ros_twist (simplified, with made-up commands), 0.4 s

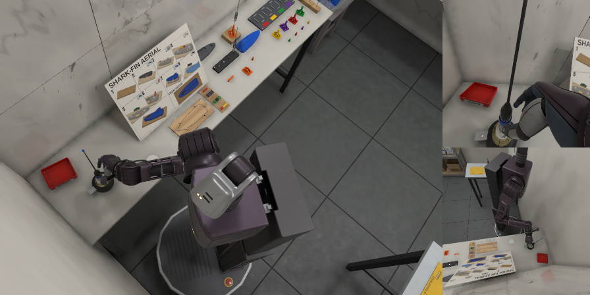R 378 -295 122, 49 7 -87, 14 -99 0, 22, tips 13 15 104, 13 61 105, 5 37 62, -8 34 55, -17 33 50. Base. Camera 206 175 1389, -20 -34 -92, -96 25 12

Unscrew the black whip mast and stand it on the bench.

twist: {linear: {x: 0.025, y: 0.001, z: -0.005}, angular: {x: 0.00, y: 0.00, z: 0.00}}
gripper: {position: 0.002}
thumb: {thumb_x: 0.003, thumb_y: 0.029, thumb_z: -0.004}
index: {index_x: 0.003, index_y: -0.024, index_z: -0.004}
middle: {middle_x: 0.000, middle_y: -0.003, middle_z: -0.001}
ring: {ring_x: -0.001, ring_y: 0.002, ring_z: 0.001}
little: {little_x: 0.000, little_y: 0.000, little_z: -0.002}
cmd_vel: {linear: {x: 0.000, y: 0.000}, angular: {z: 0.000}}
